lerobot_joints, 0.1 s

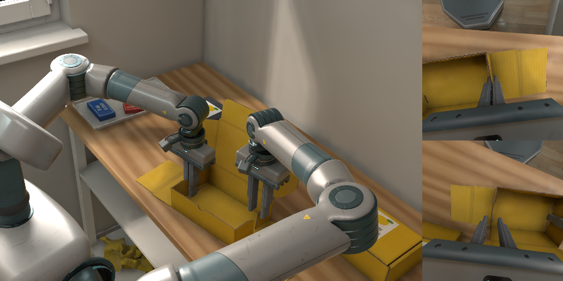R joints 104 28 -101 98 -80 84 -111, 617 -112 77, 3 0 -100, 0 100 0, 28. L joints 95 29 -97 101 -87 85 -107, 598 107 15, 0 0 -100, -1 100 0, 3. Torso joints 537. Base. Camera -234 -704 1034, 60 54 -59, 68 -73 3
{"right_j1.pos": 104.5, "right_j2.pos": 28.0, "right_j3.pos": -101.0, "right_j4.pos": 98.3, "right_j5.pos": -79.7, "right_j6.pos": 83.5, "right_j7.pos": -111.4, "right_grip.pos": 22, "left_j1.pos": 95.1, "left_j2.pos": 28.6, "left_j3.pos": -96.7, "left_j4.pos": 101.1, "left_j5.pos": -86.6, "left_j6.pos": 84.8, "left_j7.pos": -107.1, "left_grip.pos": 2, "t1.pos": 536.8, "forward.pos": 0.0, "left.pos": 0.0, "turn_left.pos": 0.0}

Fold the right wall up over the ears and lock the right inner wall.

{"right_j1.pos": 107.1, "right_j2.pos": 28.8, "right_j3.pos": -100.2, "right_j4.pos": 100.1, "right_j5.pos": -79.4, "right_j6.pos": 84.1, "right_j7.pos": -110.3, "right_grip.pos": 22, "left_j1.pos": 93.9, "left_j2.pos": 28.7, "left_j3.pos": -97.4, "left_j4.pos": 100.8, "left_j5.pos": -87.6, "left_j6.pos": 83.8, "left_j7.pos": -107.4, "left_grip.pos": 0, "t1.pos": 536.6, "forward.pos": 0.0, "left.pos": 0.0, "turn_left.pos": 0.0}
